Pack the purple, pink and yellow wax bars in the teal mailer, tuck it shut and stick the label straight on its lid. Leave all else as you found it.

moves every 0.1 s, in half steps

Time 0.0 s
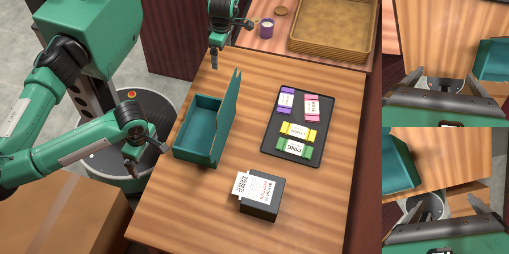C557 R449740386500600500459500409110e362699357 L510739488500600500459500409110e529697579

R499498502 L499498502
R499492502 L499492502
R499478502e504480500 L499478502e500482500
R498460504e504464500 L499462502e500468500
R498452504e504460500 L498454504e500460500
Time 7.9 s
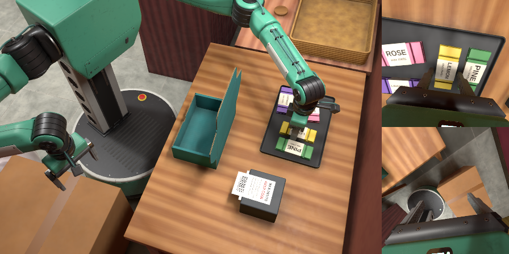C557 R404729372500600500434500425110e312688369 L570771426499600500460500408059e532707511

L500520504498500499497
L501506503
hold
hold
L501502503500500500497
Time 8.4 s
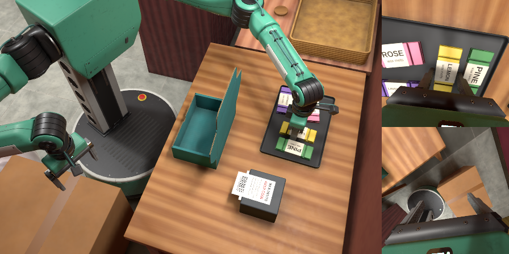C557 R404729372500600500434500425110e312688369 L570772426500600500460500408053e532708512

hold
L500502504500500500497
hold
L500502504500500500497
hold
L498502504500500500497
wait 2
L501492503
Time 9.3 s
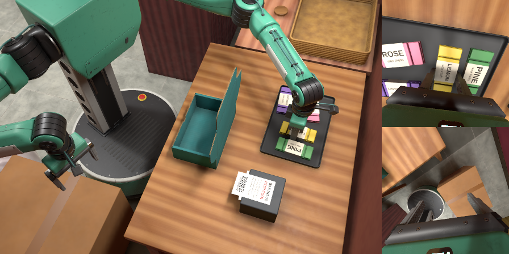C557 R404729372500600500434500425110e312688369 L570772426500600500460500408049e532708512

L500480504
L501460516
L502446532
L504446560
L505454585500498500500e529478581
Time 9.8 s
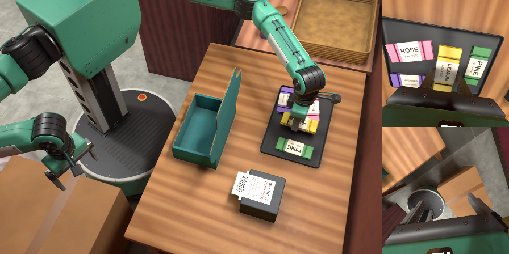C557 R404729372500600500434500425110e312688369 L571763433500600500460500408049e536704520

L508460602e527474598
L508464606
L507466608
L505466607501498503500
L496468603
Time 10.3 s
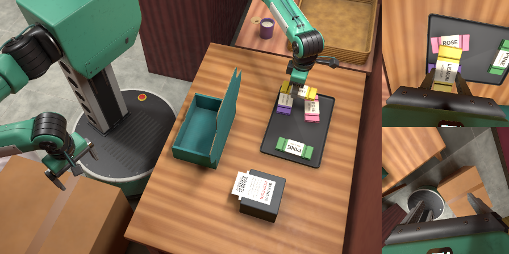C557 R404729372500600500434500425110e312688369 L573754460500600499461500408049e541699549

L482472591
L456478572e496492576
L431482553500498500500e492492565
L410488538e492494547
L395492528502498501500e493498541
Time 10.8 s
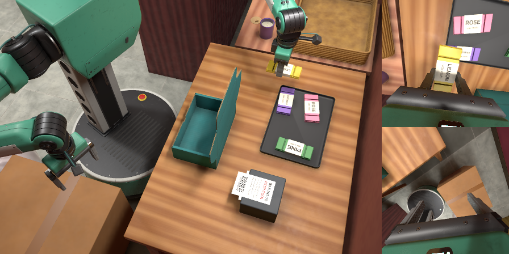C557 R404729372500600500434500425110e312688369 L560748478500600499462500407049e539697569

L390494524e494502530
L388494523e494498526
L388496523
L388494523500498500500
L391494522
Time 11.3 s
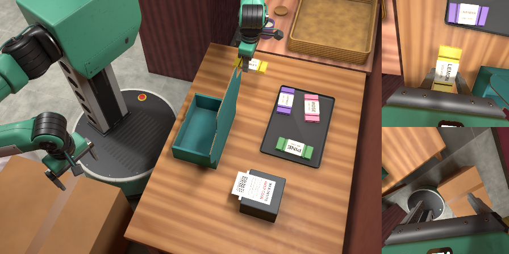C557 R404729372500600500434500425110e312688369 L530747484501600500463500407049e538697577

L393494519
L402496499501498503500
L416498476e512494444
L433500445e516494417
L448498421e515492396
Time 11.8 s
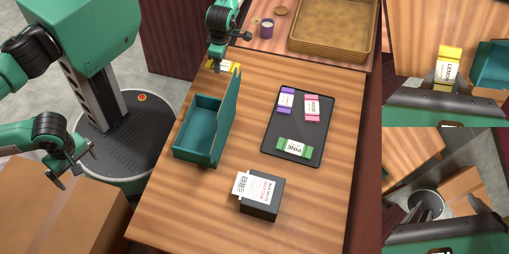C557 R404729372500600500434500425110e312688369 L507747481500600500464500407049e540696567

L457498405
L464498397498498499500
L466500396
L466500396
L466500396
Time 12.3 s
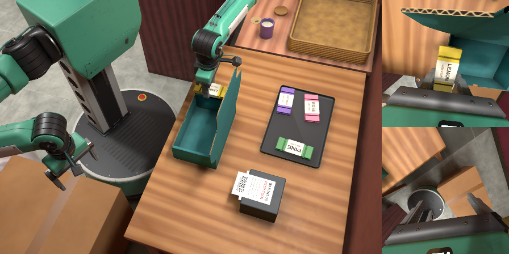C557 R404729372500600500434500425110e312689369 L497747453500600500465500406049e540696536

L466500396500498500500e474496389
L468502397
L472510404
L481532421
L490552439
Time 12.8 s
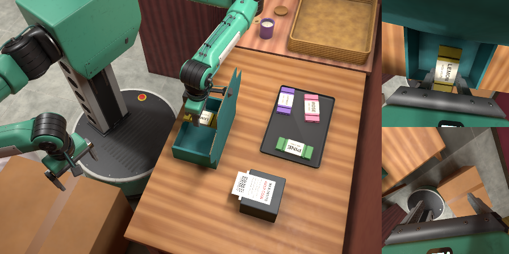C557 R404729371500600500434500425110e312688369 L489750427500600501466501406049e532697509

L498570459
L503580475e490540484
L507576490e493538492
L504558496e497532501
L502540501e496524498
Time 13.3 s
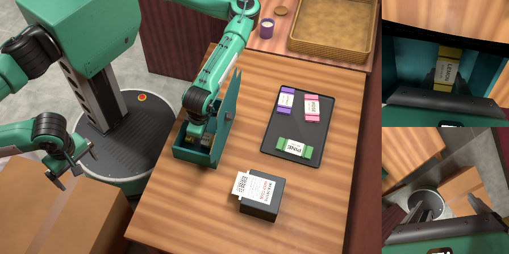C557 R404729372500600500434500425110e312688369 L489769420500600501466501406049e529707504

L501524503498498499508e498514499
L501508503
hold
hold
hold
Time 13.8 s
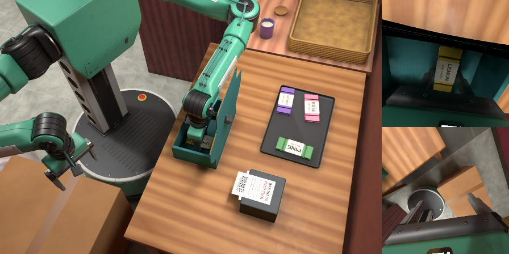C557 R404729372500600500434500425110e312688369 L489772420500600500467500406057e528708504

L500484504
L500464504
L501434507
L500412513499500502503
L503410526500496500500e513452520
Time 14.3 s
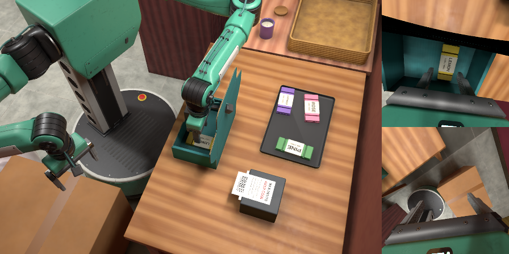C557 R404729372500600500434500425110e312688369 L489757422500600500467499406060e530703505

L507424544500490500500
L512450571500480500500
L518474594502472501500
L523488607502468501500
L524494610500468500500e527496598
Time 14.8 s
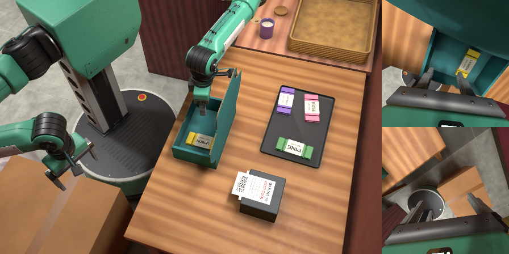C557 R404729372500600500434500425110e312688369 L494748443500600500489500401060e537697523

L521496611500466500500e524498605
L521496611500466500500e518496609
L523496612502466501500
L523496612502466501500
L523496612502466501500
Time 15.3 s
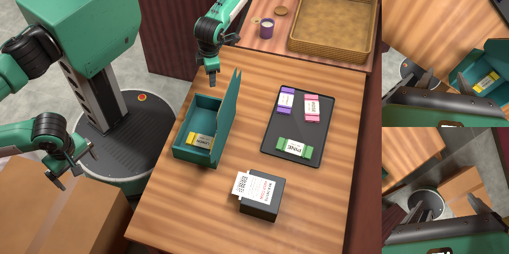C557 R404729372500600500434500425110e312688369 L500747473500600500520500402060e541696553

L525496608500466500500
L533496587500466500500
L544498564502468501500
L559502529502468501500
L572502498500466500500e495498520
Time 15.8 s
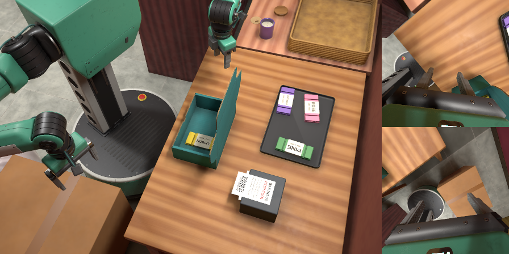C557 R404729372500600500434500425110e312688369 L512747489500600500549500413060e537697578

L586504471501466498500e504496488
L594504455501466498500e509500464
L595504447501466498500e511502454
L596504445500468500500e511504450
L598504446498468499500e510502443
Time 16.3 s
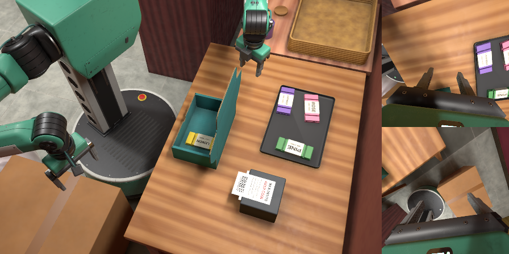C557 R404729372500600500434500425110e312688369 L538748476499600500574501432060e539697571

L598504446499466497500e509502440
L595504447499466497500e508498439
L596506445499468497500
L596504445499468497500
L596504445498466499500
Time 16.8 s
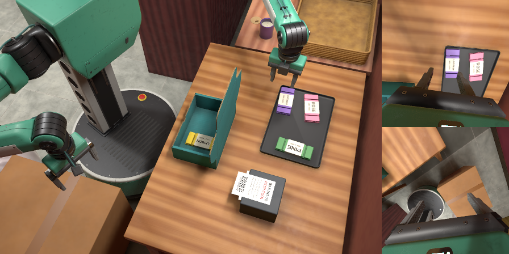C557 R404729372500600500434500425110e312688369 L564750462499600500591501458060e541697554

L596504445498466499500
L593504448499468497500
Re505500498 L581504453499472497500e490496408
L567502459499478497500
L545498471499484497500
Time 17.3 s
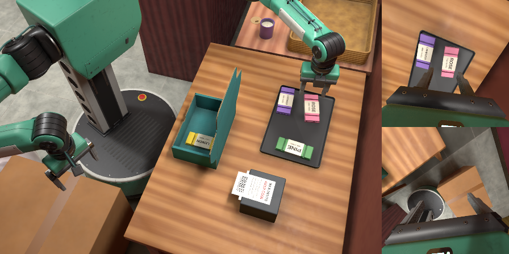C557 R404729372500600500434500425110e312688369 L586751450499600500599501483060e539697532

L526500484501490498500
L512500493
hold
L499498502498500499500
hold
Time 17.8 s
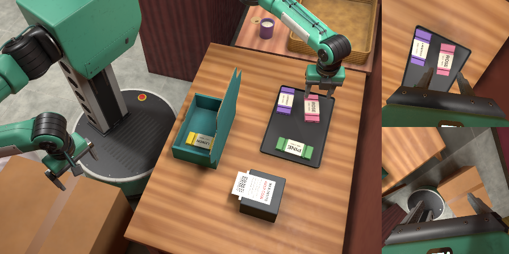C557 R404729372500600500434500425110e312688369 L588751448500600500599500487060e538697527

L499500502
L497508501
L497520501500500500503
L498540499
L500558500
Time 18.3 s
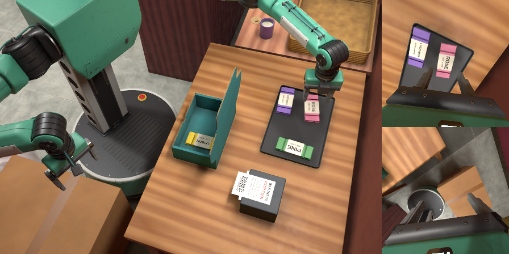C557 R404729372500600500434500425110e312688369 L588758448500600500599500487063e538700527

L500562500500502500500
L500556500
L498546499
L499536502498500499497e496514494
L499524502
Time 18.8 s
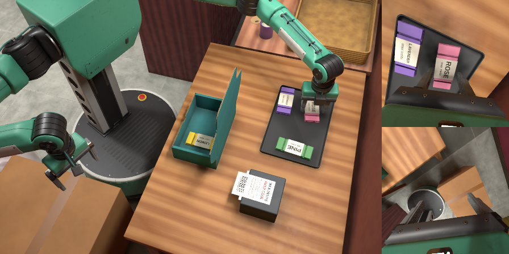C557 R404729372500600500434500425110e312688369 L589771447500600500599500486060e537707525

L498514504500500500497
R499498502
L499500502500500500497
L499500502
L499500502500500500497
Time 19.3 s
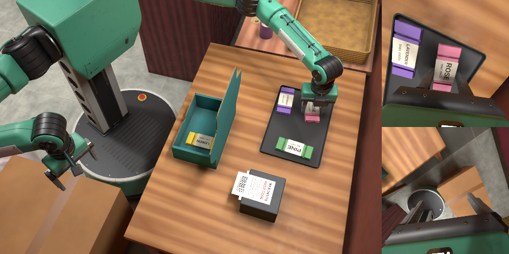C557 R404729372500600500434500425110e312689369 L589772447500600500599500486051e537707525

hold
L499500502500500500497
hold
L499500502500500500497
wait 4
L499490502
L498476504
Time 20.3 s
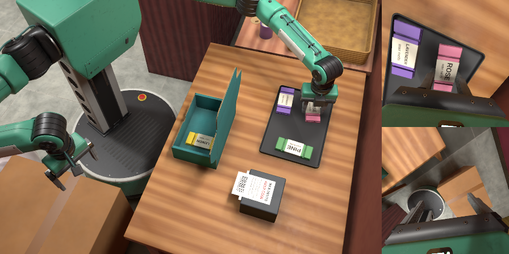C557 R404729372500600500434500425110e312689369 L588772447500600500599500486049e537707525

L494452513500504500500
L489436526500510500500
L481428548500520500500
L470430565500530500500
L458438571499536502500e512472588
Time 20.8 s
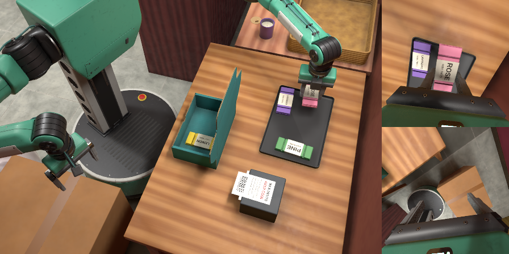C557 R404729372500600500434500425110e312689369 L585757456501600500596499472049e540700539

L444448568499536502500e506474588
L424464559500538500500e502484581
L409480549502538501500e498492572
L398488539501538503500
L393492536501538503500
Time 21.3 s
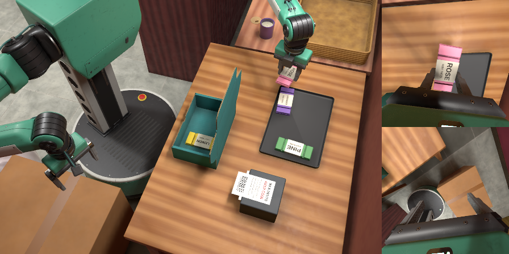C557 R404729372500600500434500425110e312688369 L564748470501600500581499441049e541696561

L391496536501538503500
L391496536499538502500
L389494535499538502500e493498537
L389494535501538503500e494492530
L389496535501538503500
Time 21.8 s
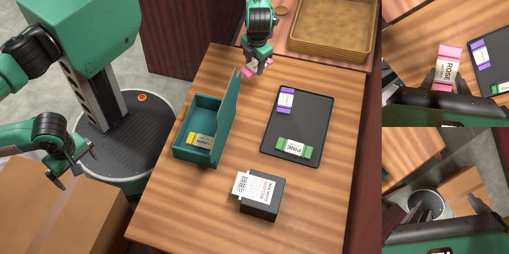C557 R404729372500600500434500425110e312688369 L535747480501600500556499417049e539696573

L392496534501538503500
L396496525502538501500
L403496512502538501500
L418498482501538503500
L434498452499538502500
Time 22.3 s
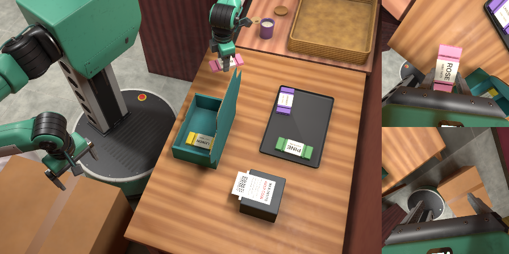C557 R404729372500600500434500425110e312688369 L510746483501600500524500403049e539696571

L449500422499538502500e514494400
L460500405500538500500
L464500396500538500500
L467500395499536502500
L470504398499536502500
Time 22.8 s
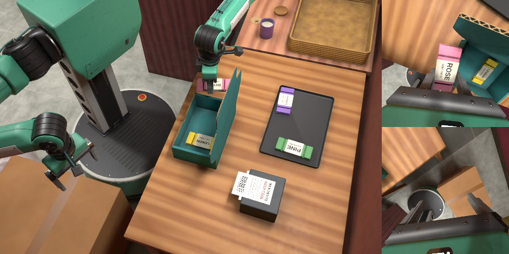C557 R404729372500600500434500425110e312689369 L499747458500600500489500401049e540696541

L471510405500534500500
L479530421498526499500
L489552437498518499500e485522439
L498572459498510499500
L505582476498504499500
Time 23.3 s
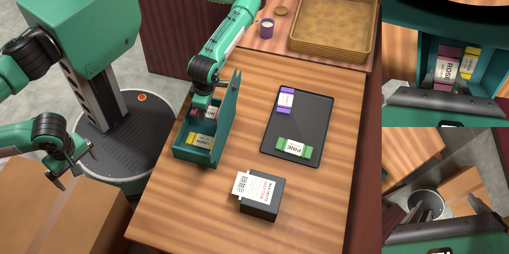C557 R404729371500600500434500425110e312689369 L494757438500600501467501405049e536700520

L505578489
L504560497
L502538501
L502522501499500502508
L501510503
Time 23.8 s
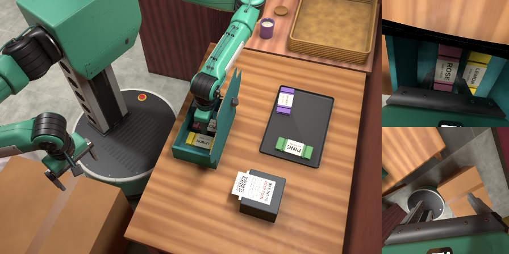C557 R404729372500600500434500425110e312689369 L495772435500600500467500406057e535709519

L501502503
hold
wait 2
Re505490498 L500484504
L499464506
L501434507
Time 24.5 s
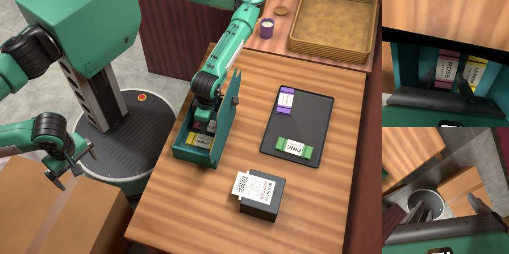C557 R404729371500600500434500425110e312688369 L495769436500600500467500406057e535706520

L500416513500502500505
L502410523500506500500
L504420542500510500500
L508446569500520500500e516472557
Re503496499 L513472591500528500500e519482583
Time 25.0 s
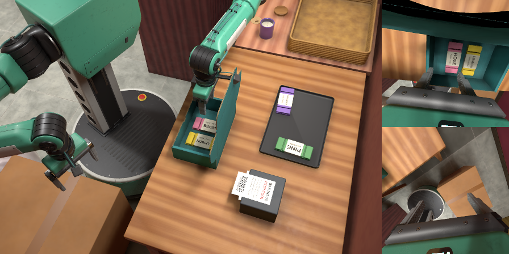C557 R404729371500600500434500425110e312688369 L496749445500600500459500409062e538697528

L515488605500534500500e517492597
L515492610500536500500
L515492610502536501500
L518494609502536501500
L527496594502538501500
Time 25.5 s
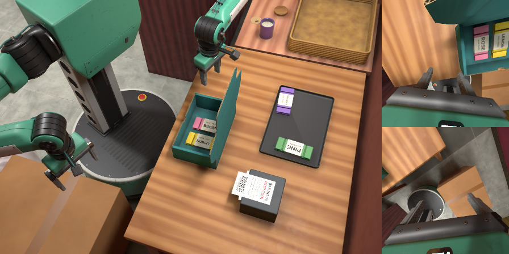C557 R404729372500600500434500425110e312688369 L500747473500600500432500427062e541696557

L543498577500538500500
L563500549500536500500
L582500525502536501500e490498548
L595502502502536501500e495496524
L605504490500536500500
